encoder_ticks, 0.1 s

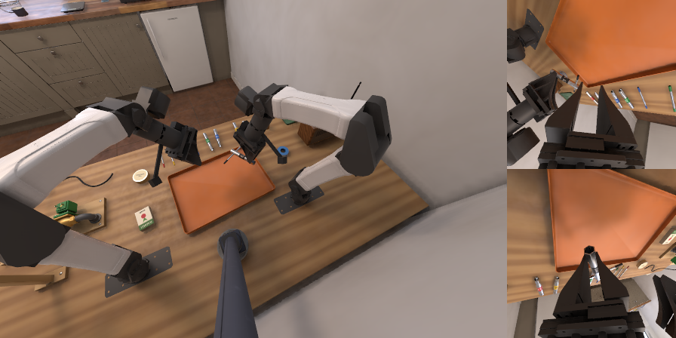R joints 23 -19 123 60 72 -1, 231 -171 112, 11 38 -92, -47 83 29, 15. L joints 41 5 95 57 63 -1, 269 18 158, -3 -57 -82, 73 55 -41, 30. Camera -98 -28 630, 48 -22 -85, -42 -91 0
2312,1836,3449,2731,2867,2032,15,2513,2107,3130,2695,2766,2037,30

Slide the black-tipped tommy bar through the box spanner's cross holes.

2312,1836,3449,2731,2867,2032,5,2503,2046,3166,2718,2807,2029,29
